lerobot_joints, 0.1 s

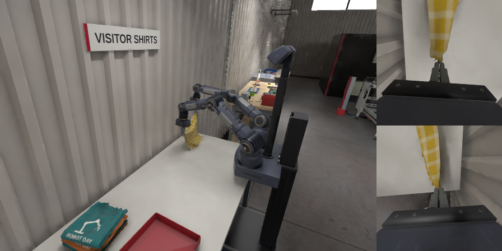R joints 15 61 50 36 -62 97 -80, 655 -279 281, 0 0 -100, 100 -1 0, 2. L joints -24 63 -14 53 -7 71 -65, 616 40 196, -1 0 -100, -100 -9 0, 2. Torso joints 589. Base. Camera -64 1339 889, 40 -83 -39, -89 -45 4
{"right_j1.pos": 14.9, "right_j2.pos": 61.1, "right_j3.pos": 49.5, "right_j4.pos": 35.7, "right_j5.pos": -62.0, "right_j6.pos": 97.1, "right_j7.pos": -79.8, "right_grip.pos": 2, "left_j1.pos": -23.8, "left_j2.pos": 63.2, "left_j3.pos": -13.7, "left_j4.pos": 53.0, "left_j5.pos": -7.4, "left_j6.pos": 70.7, "left_j7.pos": -65.2, "left_grip.pos": 1, "t1.pos": 589.2, "forward.pos": 0.0, "left.pos": 0.0, "turn_left.pos": 0.0}

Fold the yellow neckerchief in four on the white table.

{"right_j1.pos": 13.9, "right_j2.pos": 60.1, "right_j3.pos": 49.6, "right_j4.pos": 36.4, "right_j5.pos": -61.4, "right_j6.pos": 98.1, "right_j7.pos": -78.5, "right_grip.pos": 2, "left_j1.pos": -22.8, "left_j2.pos": 60.9, "left_j3.pos": -13.5, "left_j4.pos": 51.8, "left_j5.pos": -7.9, "left_j6.pos": 73.8, "left_j7.pos": -67.8, "left_grip.pos": 0, "t1.pos": 589.2, "forward.pos": 0.0, "left.pos": 0.0, "turn_left.pos": 0.0}
